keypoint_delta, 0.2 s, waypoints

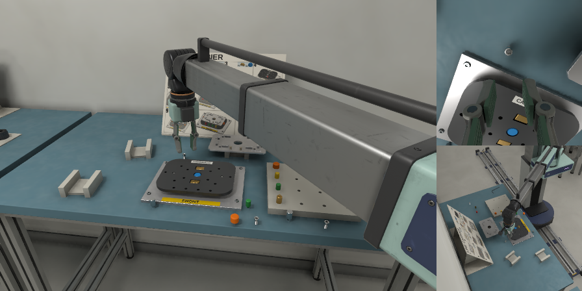R -92 366 705, 0 100 0, 93 0 36, 30. Base. Camera 1279, 0 46 89, 100 0 0

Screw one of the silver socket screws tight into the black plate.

R493504517511499484490499517 B500500500
